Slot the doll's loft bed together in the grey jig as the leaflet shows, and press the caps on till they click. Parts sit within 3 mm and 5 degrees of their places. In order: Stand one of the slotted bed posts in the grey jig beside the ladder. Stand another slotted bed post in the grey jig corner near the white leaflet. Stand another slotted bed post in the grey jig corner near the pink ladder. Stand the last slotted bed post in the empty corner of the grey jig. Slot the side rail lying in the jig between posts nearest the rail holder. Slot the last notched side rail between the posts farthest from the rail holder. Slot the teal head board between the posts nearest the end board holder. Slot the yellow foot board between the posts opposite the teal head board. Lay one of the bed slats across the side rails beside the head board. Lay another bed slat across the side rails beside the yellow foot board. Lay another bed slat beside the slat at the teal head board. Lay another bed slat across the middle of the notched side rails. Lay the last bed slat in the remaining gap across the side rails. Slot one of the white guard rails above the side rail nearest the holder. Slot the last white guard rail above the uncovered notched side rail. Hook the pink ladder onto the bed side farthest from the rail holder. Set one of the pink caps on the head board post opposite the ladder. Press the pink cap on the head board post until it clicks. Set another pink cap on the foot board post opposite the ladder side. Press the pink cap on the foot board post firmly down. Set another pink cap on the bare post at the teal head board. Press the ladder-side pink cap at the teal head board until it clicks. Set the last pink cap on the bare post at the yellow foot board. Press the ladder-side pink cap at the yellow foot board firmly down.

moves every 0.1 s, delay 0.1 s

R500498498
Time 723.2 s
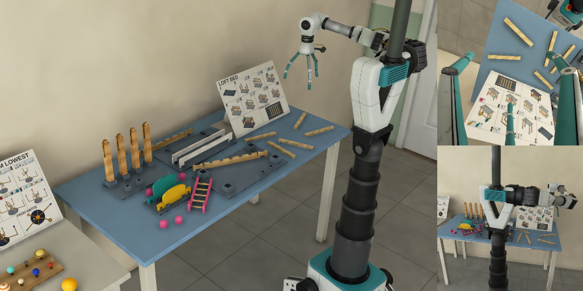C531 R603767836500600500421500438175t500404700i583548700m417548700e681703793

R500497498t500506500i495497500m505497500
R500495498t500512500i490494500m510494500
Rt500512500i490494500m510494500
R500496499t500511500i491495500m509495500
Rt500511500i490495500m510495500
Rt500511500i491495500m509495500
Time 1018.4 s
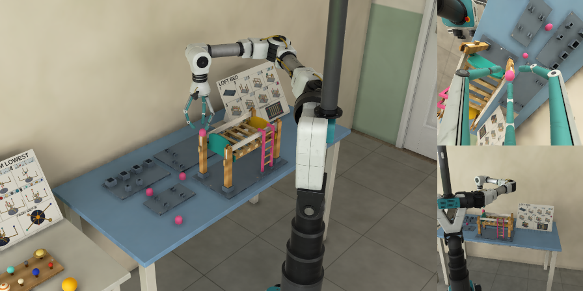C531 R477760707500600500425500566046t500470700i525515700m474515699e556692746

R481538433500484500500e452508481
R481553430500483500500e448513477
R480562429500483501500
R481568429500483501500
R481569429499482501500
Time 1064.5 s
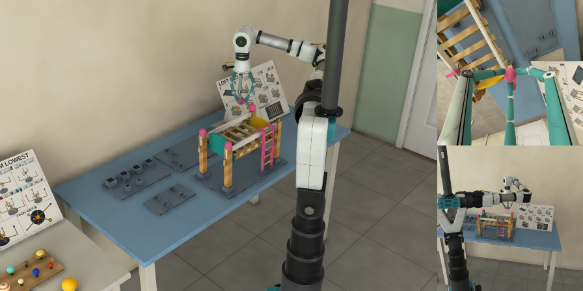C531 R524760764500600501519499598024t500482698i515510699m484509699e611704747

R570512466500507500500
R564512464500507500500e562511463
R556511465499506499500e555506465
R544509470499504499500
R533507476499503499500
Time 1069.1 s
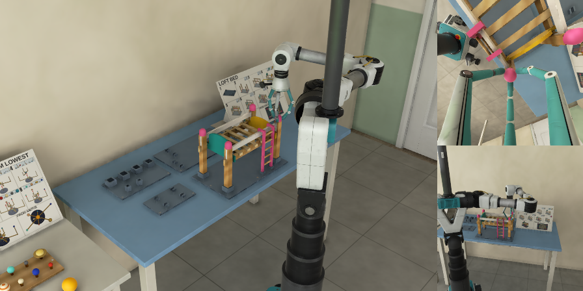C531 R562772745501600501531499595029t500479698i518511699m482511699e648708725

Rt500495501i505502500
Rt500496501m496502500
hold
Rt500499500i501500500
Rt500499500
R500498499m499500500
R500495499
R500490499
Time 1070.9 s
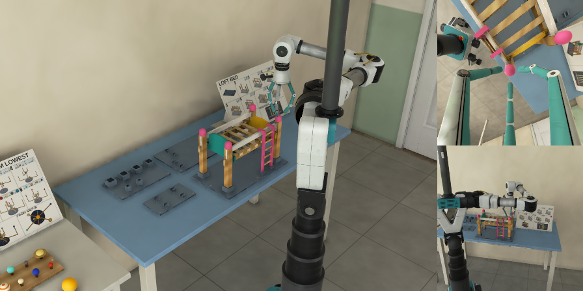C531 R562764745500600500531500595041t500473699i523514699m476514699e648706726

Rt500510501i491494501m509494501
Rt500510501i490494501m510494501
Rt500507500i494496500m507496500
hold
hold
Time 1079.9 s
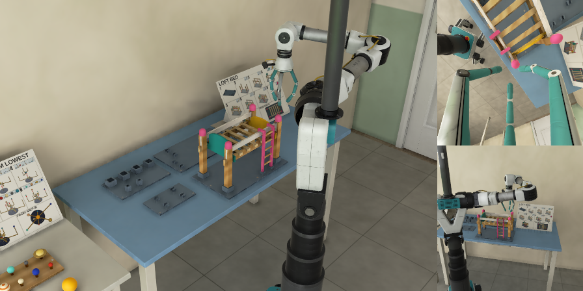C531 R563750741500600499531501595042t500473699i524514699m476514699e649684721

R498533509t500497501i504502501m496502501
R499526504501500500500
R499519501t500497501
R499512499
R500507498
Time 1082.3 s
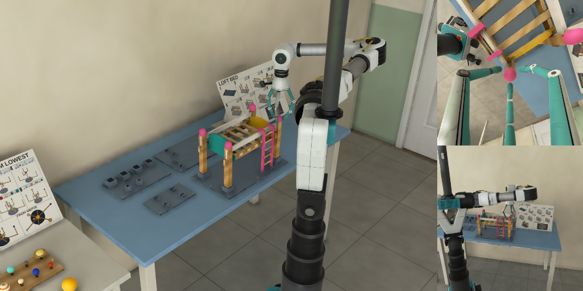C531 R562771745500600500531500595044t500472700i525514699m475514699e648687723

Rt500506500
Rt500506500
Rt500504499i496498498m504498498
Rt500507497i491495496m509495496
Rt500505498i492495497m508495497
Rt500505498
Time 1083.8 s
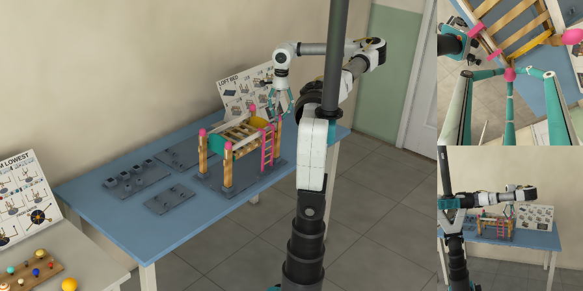C531 R562771745500600500531500595025t500480699i516509699m483509699e648687723

hold
R500499498
R500500499
R500501499
R500502499
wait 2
Ri492496497m508497497
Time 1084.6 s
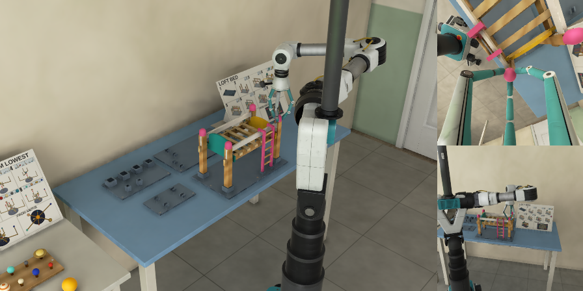C531 R562772745500600500531500595025t500480699i516509699m483509699e648687723

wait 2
Rt500503500i496498499m504498499
Rt500499500i500500501m500500501
Ri501500500m499500500
Rt500498500i501501500m499501500
Rt500498500i502501500m498501500
Rt500497500i502501500m498501500
Rt500491500i508505500m492505500
Rt500486501i512507500m488507500
Rt500490501
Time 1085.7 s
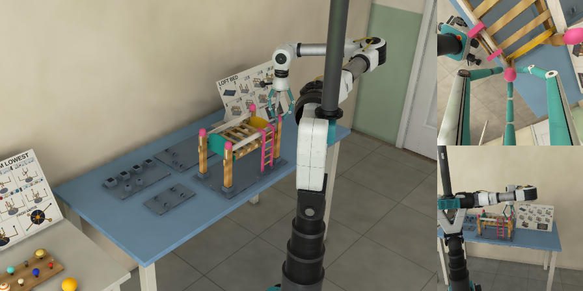C531 R562772745500600500531500595042t500472699i523514700m477513699e648687723

Rt500495500m494503500
Ri502501500
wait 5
R499497499
R499494499
R499487498
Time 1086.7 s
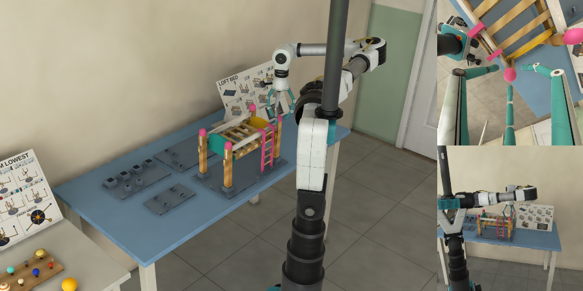C531 R562771745500600500531500595059t500464699i531518700m469518699e648687723

R500479498
R500471498
R500463499
R500460499e501499499
R500462499
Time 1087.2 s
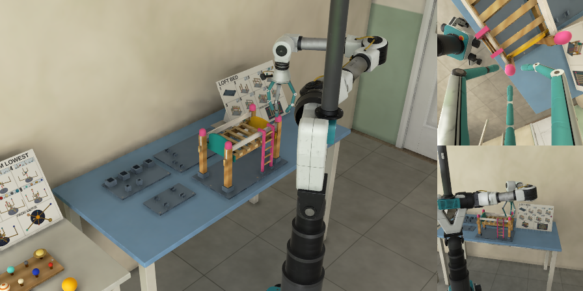C531 R562761745500600500531500595059t500464699i531518700m469518699e648686723

R500468499
R499475498
R499482498
R499488498
R500492499
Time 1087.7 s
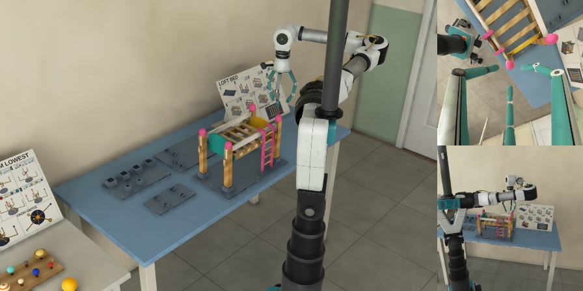C531 R562750744500600500531500595059t500464699i531518700m469518699e648685723

R500496499
hold
hold
hold
hold
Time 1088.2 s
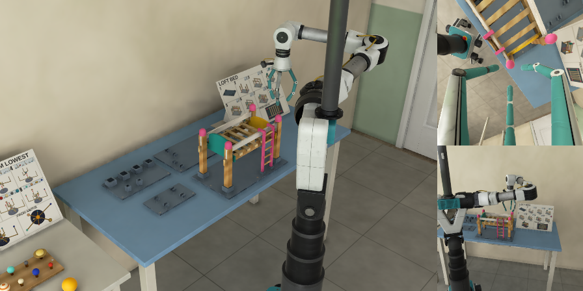C531 R562749744500600500531500595059t500464699i531518700m469518699e648684723

hold
hold
hold
hold
hold
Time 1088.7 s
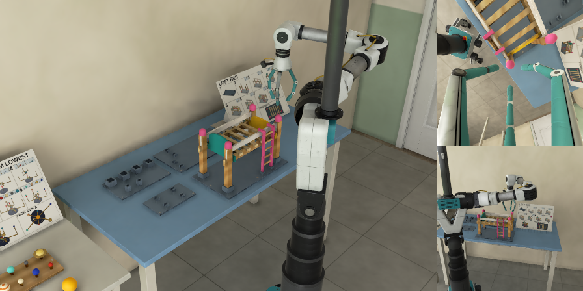C531 R562749744500600500531500595059t500464699i531518700m469518699e648684723

done
